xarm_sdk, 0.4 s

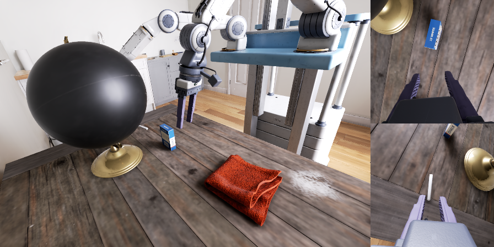R 819 -328 79, 13 55 -82, 92 24 31, 26. L 796 25 127, 16 -12 -98, -94 -32 -12, 48. Camera 1092 426 381, -53 -71 -46, -77 63 -9
right.set_servo_cartesian([819.3, -327.8, 78.9, 159.4, -28.2, 114.6])
right.set_gripper_position(275)
left.set_servo_cartesian([795.5, 25.3, 127.3, -173.1, -9.4, -72.6])
left.set_gripper_position(506)

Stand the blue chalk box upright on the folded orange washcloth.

right.set_servo_cartesian([819.2, -327.8, 78.9, 159.4, -28.3, 114.6])
left.set_servo_cartesian([803.9, -45.3, 124.3, -168.2, -8.8, -92.4])
left.set_gripper_position(538)
